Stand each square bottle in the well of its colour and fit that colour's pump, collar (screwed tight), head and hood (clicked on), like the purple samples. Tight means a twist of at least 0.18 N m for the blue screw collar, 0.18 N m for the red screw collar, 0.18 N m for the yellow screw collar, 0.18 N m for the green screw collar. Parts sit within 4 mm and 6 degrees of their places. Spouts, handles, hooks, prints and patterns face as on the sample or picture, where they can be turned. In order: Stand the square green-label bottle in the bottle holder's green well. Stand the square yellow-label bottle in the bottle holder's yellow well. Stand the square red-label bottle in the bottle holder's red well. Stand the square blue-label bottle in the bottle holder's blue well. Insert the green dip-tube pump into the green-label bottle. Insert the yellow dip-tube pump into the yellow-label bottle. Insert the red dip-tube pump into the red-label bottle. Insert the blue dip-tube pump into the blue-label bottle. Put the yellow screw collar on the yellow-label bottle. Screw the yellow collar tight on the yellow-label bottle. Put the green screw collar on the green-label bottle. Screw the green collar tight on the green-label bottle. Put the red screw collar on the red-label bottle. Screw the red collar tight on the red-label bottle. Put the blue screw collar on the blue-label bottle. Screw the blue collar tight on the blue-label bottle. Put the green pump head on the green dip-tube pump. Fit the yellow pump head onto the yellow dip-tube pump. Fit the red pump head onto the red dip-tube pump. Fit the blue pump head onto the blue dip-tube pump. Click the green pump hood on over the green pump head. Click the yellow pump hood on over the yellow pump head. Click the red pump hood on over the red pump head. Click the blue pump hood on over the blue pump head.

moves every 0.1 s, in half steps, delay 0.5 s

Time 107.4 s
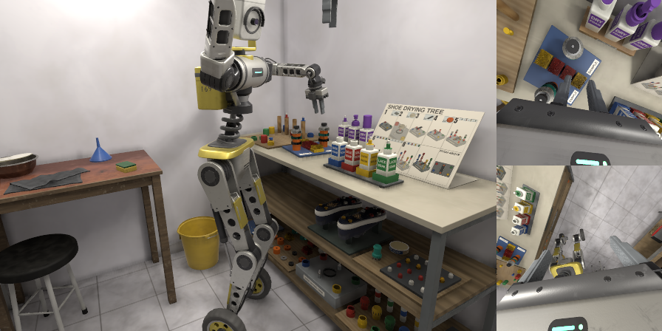C517 R559474486500600500463500407110e491442479 L592560666522596517562500421030e520501697

L471506609504488497500
L471506609504488497500
L470504611504486497500
L471504609504486497500e490506497
L471506609504488497500e494514499
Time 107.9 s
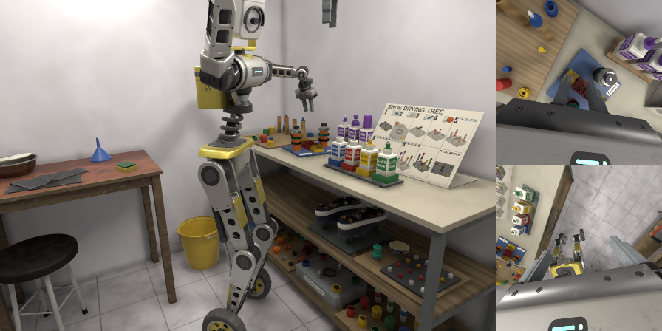C517 R559474485500600500463500407110e490442479 L583561698522595522571500429030e499499695

L471506609504488497500e504514502
L471506609504488497500e512508504
L471508609505488498500e517514506
L471508609505486498500
L471508609505486498500
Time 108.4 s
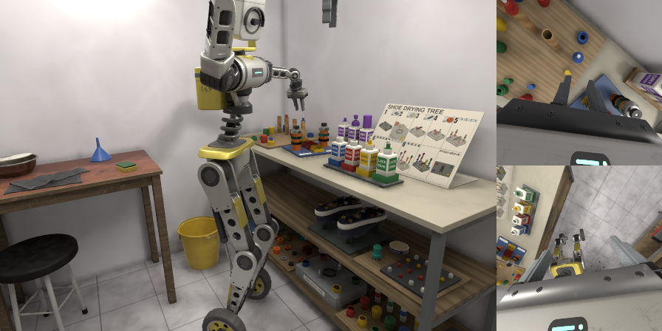C517 R559474485500600500463500407110e491443479 L575563727521594527579500438030e494501693

L473510605504488497500
L476510591504490497500
L482512570
L492512543503496499500
L497512519503498499500
